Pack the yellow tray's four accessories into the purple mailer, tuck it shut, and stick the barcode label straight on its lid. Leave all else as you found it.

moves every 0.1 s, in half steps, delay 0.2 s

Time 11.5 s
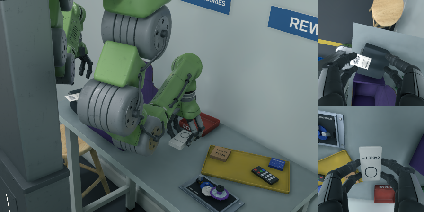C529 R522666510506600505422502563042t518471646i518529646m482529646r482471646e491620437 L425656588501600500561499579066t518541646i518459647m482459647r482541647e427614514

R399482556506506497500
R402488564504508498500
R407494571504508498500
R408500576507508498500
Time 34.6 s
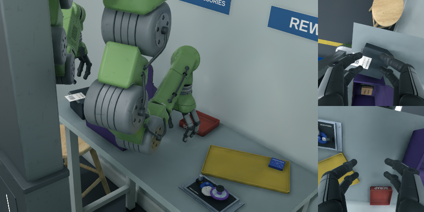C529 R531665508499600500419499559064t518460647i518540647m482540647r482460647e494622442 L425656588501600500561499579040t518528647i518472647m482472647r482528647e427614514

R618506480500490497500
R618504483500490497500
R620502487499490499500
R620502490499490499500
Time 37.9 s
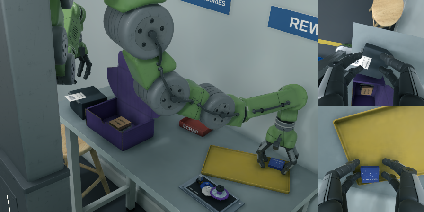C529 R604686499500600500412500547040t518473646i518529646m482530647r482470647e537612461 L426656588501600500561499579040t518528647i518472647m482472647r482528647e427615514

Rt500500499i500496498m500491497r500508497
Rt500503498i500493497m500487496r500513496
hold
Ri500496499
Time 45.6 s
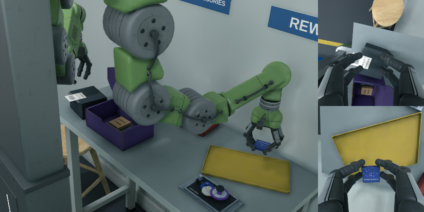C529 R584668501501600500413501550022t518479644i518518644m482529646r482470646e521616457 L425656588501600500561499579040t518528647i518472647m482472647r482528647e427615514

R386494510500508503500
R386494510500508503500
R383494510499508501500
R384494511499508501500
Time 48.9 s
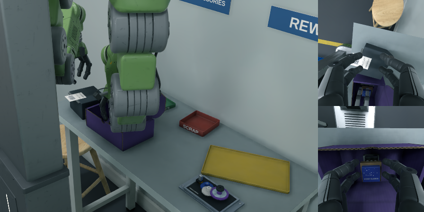C529 R468676544500600500431500572054t518465646i518535647m482535647r482464647e483626469 L425656588501600500561499579040t518528647i518472647m482472647r482528647e427615514

R503466494
R505436489500498500500
R509432481500490500500
R511448474500480500500t500502500i500497500m500497500r500503500
R514464471500472500500t500508500i500491500m500492500r500509500
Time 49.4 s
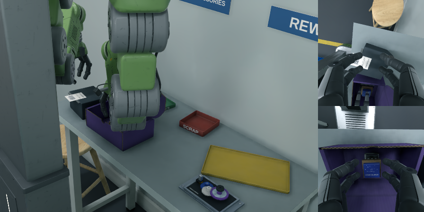C529 R469668543500600500430500571054t518465646i518535647m482535647r482464647e484624468 L425656589501600500561499579040t518528647i518472647m482472647r482528647e427615514

R514478474500466500500t500512500i500488500m500488500r500512500
R514488474499464499500t500512500i500488500m500488500r500513500
R512492473499464499500t500502500i500496499m500496499r500505499
R514496471500464500500t500506498i500490497m500490497r500510497
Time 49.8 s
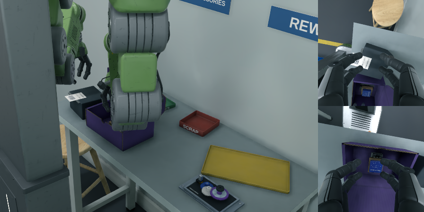C529 R472661537499600501417499555035t518474646i518526647m482527647r482473647e485622464 L426656588501600500561499579040t518528647i518472647m482472647r482528647e427615514

R515498470500464500500t500501500i500499500m500499500r500501500
R515498470500464500500t500503499i500496499m500496499r500505499
R514496471500462500500t500499501i500502501m500501501r500499501
R512496473499462499500t500501500i500499500m500499500r500502500
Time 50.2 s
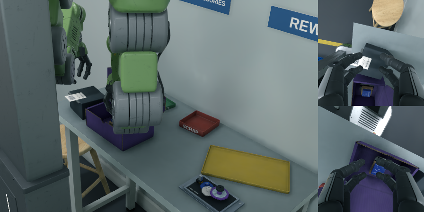C529 R475661532500600500405499532024t518479646i518519646m482520646r482481646e486621458 L425656588501600500561499579040t518528647i518472647m482472647r482528647e427615514

R512494473499464499500t500504499i500494498m500494498r500506498
R515492473500464500500t500499500i500500501m500500501r500501500
R519488471500466500500t500502499i500496499m500496499r500504499
R525480463500476500500t500499502i500504502m500503502r500495502
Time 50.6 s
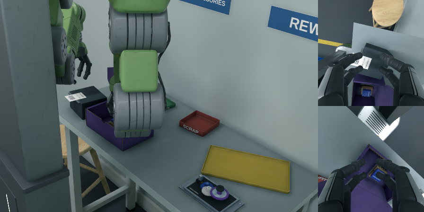C529 R477660527500600500400500506018t518482645i518516645m482517645r482484645e488620453 L425656588501600500561499579040t518528647i518472647m482472647r482528647e427615514

R526472456500488500500t500499501
R518478467t500499501
hold
R500500497499500499500m500501500
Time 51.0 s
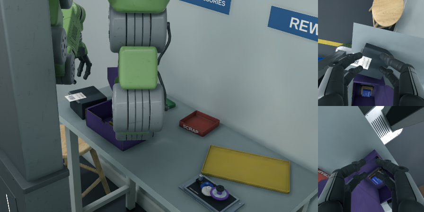C529 R482655519499600501400499491023t518480647i518519647m482519647r482480647e489617446 L426656588501600500561499579040t518528647i518472647m482472647r482528647e427615514

hold
hold
B494505500
Re501488493 B485513501
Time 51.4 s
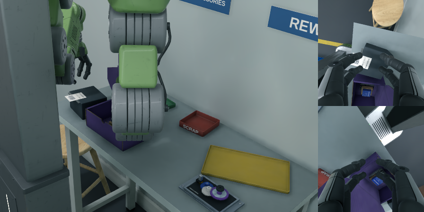C529 R482655519500600500400500491023t518480647i518520647m482520647r482480647e489617446 L425656588501600500561499579040t518528647i518472647m482472647r482528647e427615514

Re501482493 Le500502500 B473522503
B464530504
B456536504
B451540504
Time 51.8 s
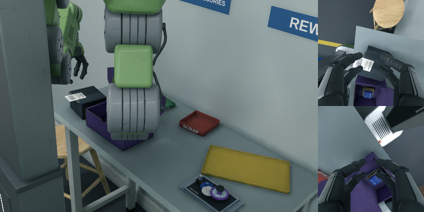C529 R474655519499600500400499490023t518480647i518520647m482520647r482480647e477615446 L417655588500600501561500579040t518528647i518472647m482472647r482528647e415615514

B450541505
B452540505
B456536505
B463531504
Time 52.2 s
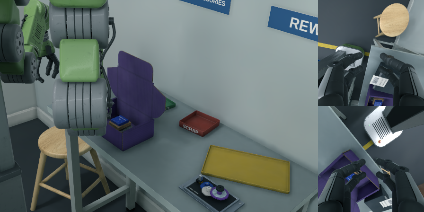C529 R445655519500600500401500489023t518480647i518520647m482520647r482480647e451615446 L387656588501600501560499580040t518528647i518472647m482472647r482528647e388615514

B472523503
B483514501
hold
hold
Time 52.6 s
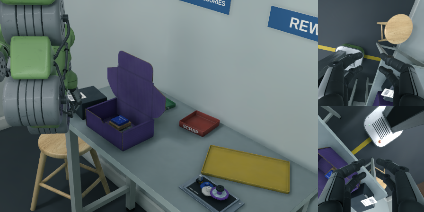C529 R426655519500600500401500488023t518480647i518520647m482520647r482480647e435615446 L367656587501600501559499581040t518528647i518472647m482472647r482528647e371615513

hold
hold
hold
L493500499500500500500
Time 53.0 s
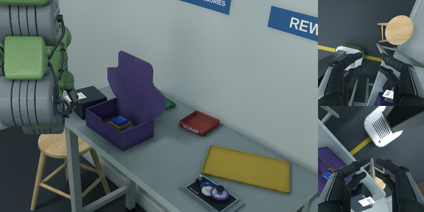C529 R427655519499600500401499488023t518480647i518520647m482520647r482480647e435615446 L368655587500600501559499581040t518528647i518472647m482472647r482528647e371615513

hold
hold
hold
hold
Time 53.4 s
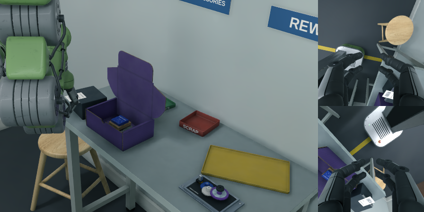C529 R426655519500600500401500488023t518480647i518520647m482520647r482480647e435615446 L367656587500600500559499581040t518528647i518472647m482472647r482528647e371615513

R533490502 L521500524t500499500i500501500m500501500r500499500
R564480505500496500500 L538504553t500495500i500505500m500505500r500495500
R586472505500488500500 L553502577t500495500
R596470503500480500500 L562500582500502500500t500495500i500505500m500505500r500495500
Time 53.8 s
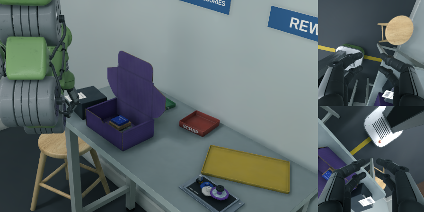C529 R430654520500600500401500488023t518480647i518520647m482520647r482480647e436613447 L370656591500600500559500581039t518528647i518473647m482473647r482527647e371615518

R602468501500474500500 L577486567501504499500t500496499i500505499m500505499r500495499
R603468496501474499500 L593474540503506500500t500486495i500520493m500520493r500480493
R602468492500474497500e510484504 L603464513503506500500t500497499i500505499m500505499r500495499e528476528
R602468492500474497500 L605460498501506499500t500490497i500515495m500515495r500485495
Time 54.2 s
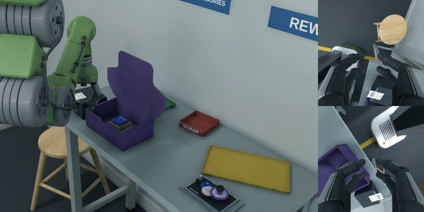C529 R450648521499600500404499473023t518480647i518520647m482520647r482480647e439607448 L384655606500600499560500580025t518521646i518480646m482480646r482520646e375613533

R600466496499474499500 L605460489501506499500t500506503i500491504m500491504r500509504
R600468499499474499500 L606466488501506499500i500491503m500491503r500509503
R600466505501474499500 L606470491501506499500
R602468509501474499500 L608478492499506499500
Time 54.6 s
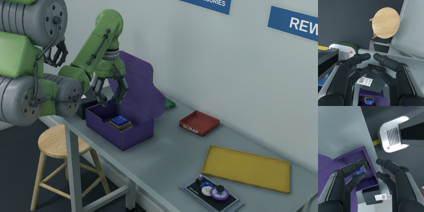C529 R474640520499600499411499454023t518480647i518520647m482520647r482480647e444601454 L409647605499600501564500577017t518518646i518484646m482484646r482516646e382608537

R599466515501474499500 L609492496499506499500
R596466523500476497500 L607506501501506499500
R587470534500476497500 L603506491501506499500
R578474544501478499500 L598494471501506499500
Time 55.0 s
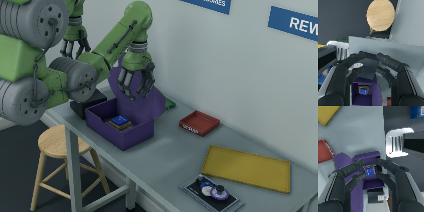C529 R492635523499600500420499440023t518480647i518520647m482520647r482480647e454593462 L428645605499600500567501574024t518520647i518480646m482480646r482520646e392606543

R561492544 L584474448500506497500
R541508536503496497500 L571456433500506497500
R517510520 L560446424501506499500
R501502507 L553446425500506500500
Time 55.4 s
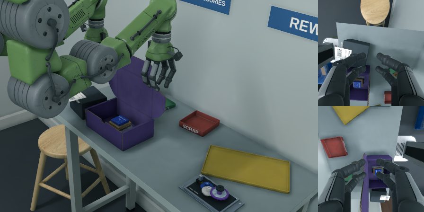C529 R507632532498600499428498431023t518480647i518520647m482520647r482480647e463589473 L448643598500600500570500571024t518520647i518480646m482480646r482520646e400604542

R497500500501500499500 L547460439
L540476458
L524492479
L509498492
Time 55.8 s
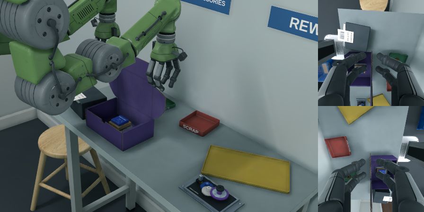C529 R509633533500600500428500431023t518480647i518520647m482520647r482480647e464589474 L460633584499600501572500569024t518520647i518480646m482480646r482520646e404598538

L499500499
hold
hold
hold
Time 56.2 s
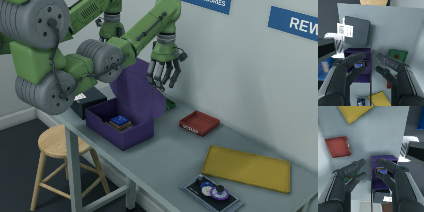C529 R509633534500600500428500431023t518480647i518520647m482520647r482480647e464590474 L461633583499600500572500569024t518520647i518480646m482480646r482520646e405598537

R497500497
R497500497 L499498499
hold
hold
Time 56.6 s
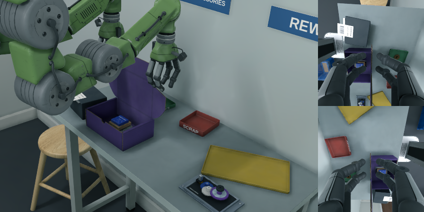C529 R508633533500600500428500431023t518480647i518520647m482520647r482480647e464590473 L461633583500600500572500569024t518520647i518480646m482480646r482520646e405598537

R494518497 L493518499
R492536497 L490538499e489524494
R492546497e499518499 L492546497e490526493
R496540499e499502499 L497540497e493522496
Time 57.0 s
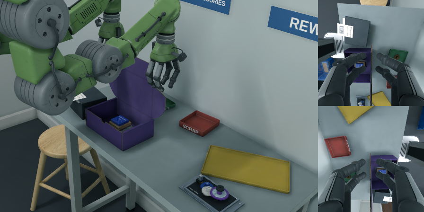C529 R508636533500600500428500431023t518480647i518520647m482520647r482480647e463592473 L460636583500600500572500569024t518520647i518480646m482480646r482520646e404600537

R499540499e497496497 L499538499501500499500e496524496
R500536497 L499536499
R499522496 L499522499
hold
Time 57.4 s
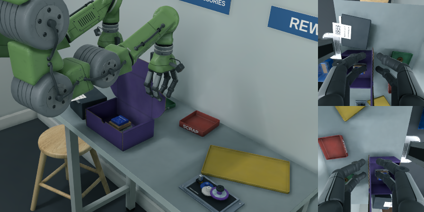C529 R507644533499600500428499431023t518480647i518520647m482520647r482480647e462593472 L460644583500600501573500569024t518520647i518480646m482480646r482520646e402605536

hold
R499498499t500503500i500497500m500497500r500504500 Lt500497500i500502500m500502500r500498500
Rt500505500i500494500m500495500r500506500 Lt500494500i500504500m500504500r500496500
Rt500505500m500495500 Li500504500m500504500r500496500
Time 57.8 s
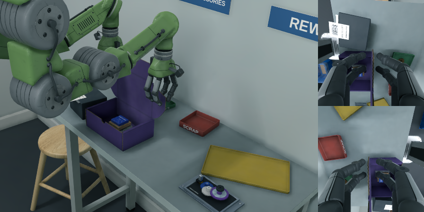C529 R507646533500600500428500431022t518481647i518519647m482519647r482481647e462594471 L460646583500600501572499569023t518519647i518481646m482481646r482519646e402606536

Rt500505500i500494500m500495500r500506500 Lt500494500i500505500m500505500r500495500
Rt500505500i500494500m500495500r500506500 Lt500494500i500505500m500505500r500496500
Rt500505500i500494500m500495500r500506500 Lt500494500i500505500m500505500r500495500
Rt500505500i500494500m500494500r500506500 Lt500494500i500505500m500505500r500495500
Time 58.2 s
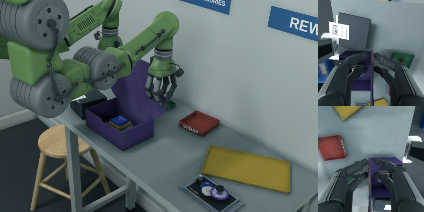C529 R507646533500600500428500431008t518488647i518512647m482513647r482488647e462594471 L460646583500600501572499569010t518512647i518486646m482486646r482514646e402606536

Rt500505500i500494500m500494500r500506500 Lt500494500i500505500m500505500r500495500
Rt500505500m500494500r500502500 Li500505500m500505500r500495500
Rt500503499i500494497m500495498r500506497 Lt500500499i500500499m500505500r500495500
Rt500508496i500486493m500489494r500514493 Lt500497498i500502499m500502499r500499499
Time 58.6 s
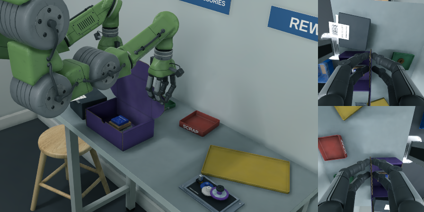C529 R507646533500600500428500431000t518492647i518508648m482508648r482492648e462594471 L460646583500600501573499569000t518506648i518490647m482491647r482509647e402606536

Rt500513493i500480489m500482490r500521489 Lt500491496i500510496m500508496r500493496
Rt500513493i500479489m500482490r500521489 Lt500486494i500517493m500515492r500486493
Lt500484493i500521490m500520490r500481491
Lr500482491
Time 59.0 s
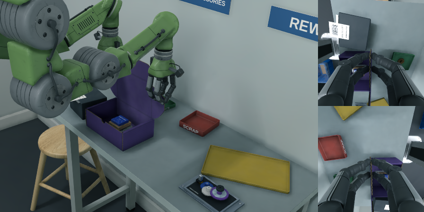C529 R507646533500600500428500431000t518493646i518507647m482507646r482493647e462594471 L460646583500600501573499569000t518505647i518491646m482492646r482507646e402606536

Lr500483491
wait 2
R493500493501516499500 L494500491500484497500
R486500489503532497500 L489500486501468496500
R480498486504538496500 L485500482503460494500
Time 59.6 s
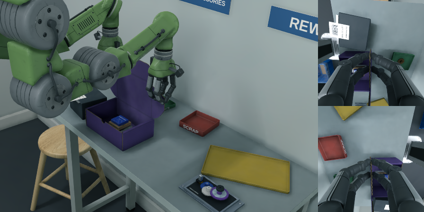C529 R507646533500600500425500434000t518493646i518507647m482507646r482493647e462594471 L460646583501600501570499571000t518504647i518491646m482493646r482506646e402606535

R480498486506540497500 L486498480503460494500
R482500487506540497500 L487500479503460494500
R480502489507540496500 L489502480503460494500
R479502490507540496500 L489504480501460493500
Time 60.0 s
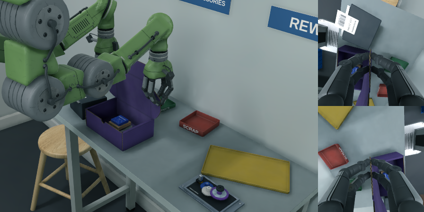C529 R504646530503600504410504457000t518492647i518506647m482507646r482494647e458599467 L457646580504600504547495588000t519505647i518491646m482493646r482506646e398610532

R479502490507540496500 L490502479503462492500
R477502491507540499500 L489502477503462492500
R479502493509540497500 L490502476501462490500
R479504493510538499500 L493504476501460490500
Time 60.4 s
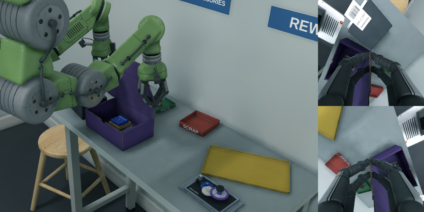C529 R500647529508599507402509484000t518492647i518506647m482507646r482494646e453603462 L455647576508599508521491597000t519505647i518491646m482493646r482506646e394615528

R479504493510538499500 L494506477501462490500
R477504494510538499500 L494506477501462490500
R477504494511538497500 L494506477501462487500
R477506494511538497500 L496508476500462486500
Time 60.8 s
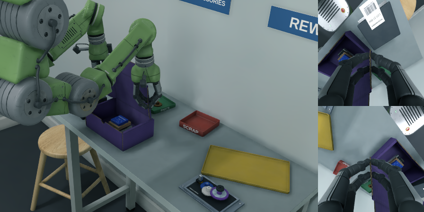C529 R496648528512599512401510512000t518492647i518506647m482507646r482494646e449608458 L454648572512599512492489599000t519505647i518491646m482493646r482507646e390620524

R479506496514538497500t500514493i500481490r500518491 L494508475500464486500
R477506497514538497500 L496508476502464484500
R477508497516536499500 L496510476502464484500
R479508498517536497500 L496512476502464482500
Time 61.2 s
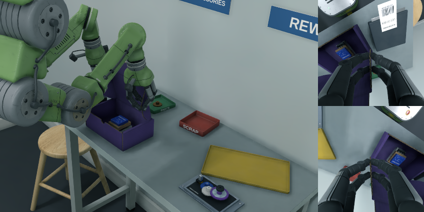C529 R492649527518597517408510539000t518492647i518506647m482507646r482494646e445613452 L453649568518597517465490593000t518505647i518491646m482494646r482507646e385625520

R480510497518536499500 L497512477502466482500
R480510497520534497500 L499512476502466482500
R480510497520534497500 L496514476502468479500
R479514496521530493500e478516457 L494518475504472476500e472510483
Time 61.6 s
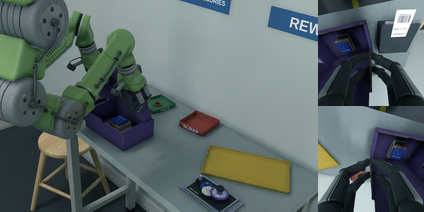C529 R488651527524594524421505561000t518492647i518506647m482507646r482494646e441618446 L453651565525594524442495581000t518505647i518491646m482494646r482507646e379630515

R479518493524524490500e486504472 L493522476509476475500e437516464
R479524487527516485500 L487528476517486472500
R480526483530508476500 L483532477524494470500
R482530482528502472500 L482536479527500470500
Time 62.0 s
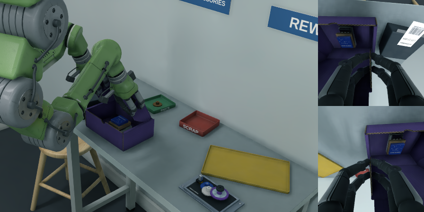C529 R485655526536587534433499574000t518492647i518506647m482507646r482494646e436622436 L452655561536586535429501570000t518505647i518491646m482494646r482507646e366633508

R485532482526498469500 L483538483528504472500
R487534484526496469500 L485540487530506473500
R490534487523494469500 L487540487530506476500
R494522491514496480500 L490526490518506485500
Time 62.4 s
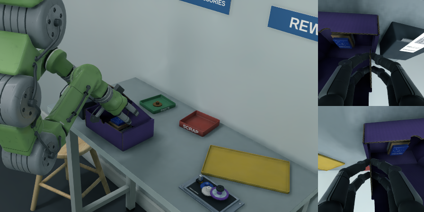C529 R482662523552570549432499574000t518492647i518506647m482507646r482494646e432625418 L449661559551569550429501571000t518505647i518491646m482493646r482507646e346631501

L496512493507504493500
Rt500514492i500481489m500483491
hold
L500500500500500500500
